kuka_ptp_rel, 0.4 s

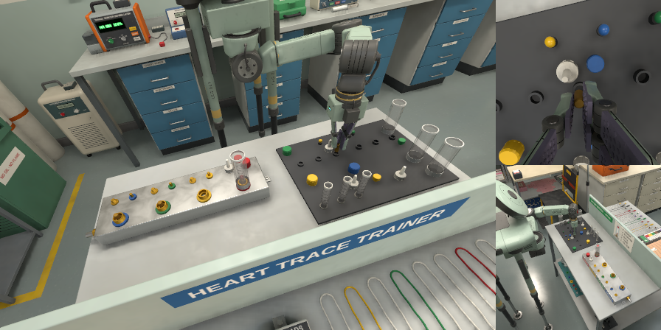R joints -85 94 76 119 79 100 156, 599 174 61, 0 0 -100, 21 98 0, 9. Torso joints 605. Base. Camera 1040 -175 521, -69 11 -71, 26 96 -11

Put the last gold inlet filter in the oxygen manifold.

PTP_REL {A1 5.62, A2 7.54, A3 -3.64, A4 -0.41, A5 -8.34, A6 -0.79, A7 -7.18}
GRIP(0.0)
